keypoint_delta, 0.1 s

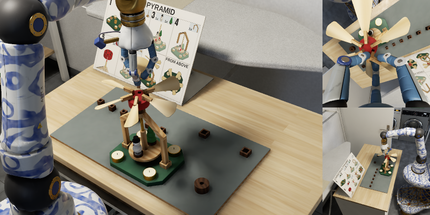R -110 676 1006, -1 100 -7, 15 7 99, 16, tips 0 -25 147, 11 5 145, -10 4 145. Base. Camera 959, -5 61 79, 100 8 0

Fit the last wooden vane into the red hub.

R498501500505502514501500485t500500500i496499498m504499498 B500500500
